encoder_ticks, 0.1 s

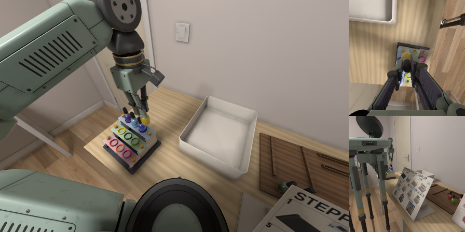R joints -90 111 50 119 50 111 69, 507 120 1087, -1 0 -100, -92 39 1, 15. Torso joints 618. Base. Camera 236 4 1348, 69 3 -73, 5 -100 0
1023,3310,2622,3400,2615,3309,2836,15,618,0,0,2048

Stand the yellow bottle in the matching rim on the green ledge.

979,3310,2671,3345,2669,3309,2957,0,618,0,0,2048
